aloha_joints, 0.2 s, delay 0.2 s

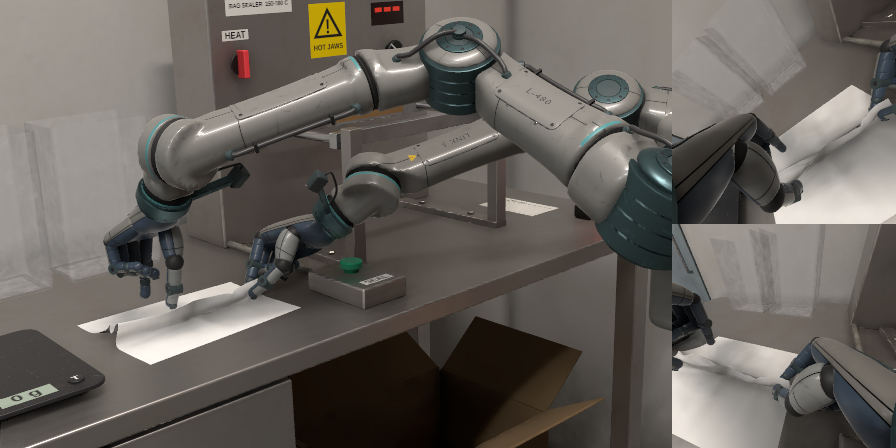R joints 102 -23 57 46 90 28 -96, 601 340 12, -6 65 -76, 100 7 -1, 0, tips 18 44 121, 17 58 121, 7 32 72, -8 29 64, -17 31 57. L joints 119 -4 -63 80 -108 70 86, 594 492 49, -3 0 -100, -100 -7 3, 25, tips 15 -17 122, 15 -78 123, 6 -36 86, -9 -31 78, -18 -32 71. Torso joints 618. Camera -404 1007 427, 75 -61 -26, -64 -77 -4
[2.075, -0.077, -1.108, 1.405, -1.879, 1.226, 1.501, 0.26, 0.015, -0.017, 0.122, 0.015, -0.078, 0.123, 0.006, -0.036, 0.086, -0.009, -0.031, 0.078, -0.018, -0.032, 0.071, 1.788, -0.394, 1.001, 0.810, 1.563, 0.490, -1.670, 0.00, 0.018, 0.044, 0.121, 0.017, 0.058, 0.121, 0.007, 0.032, 0.072, -0.008, 0.029, 0.064, -0.017, 0.031, 0.057, 0.618]

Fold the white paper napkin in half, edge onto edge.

[2.019, 0.069, -1.120, 1.251, -1.904, 1.250, 1.489, 0.27, 0.015, -0.018, 0.122, 0.015, -0.078, 0.123, 0.006, -0.036, 0.086, -0.009, -0.031, 0.078, -0.018, -0.032, 0.071, 1.778, -0.399, 1.000, 0.797, 1.565, 0.492, -1.680, 0.00, 0.016, 0.051, 0.118, 0.018, 0.050, 0.119, 0.007, 0.032, 0.071, -0.008, 0.029, 0.063, -0.017, 0.031, 0.057, 0.618]
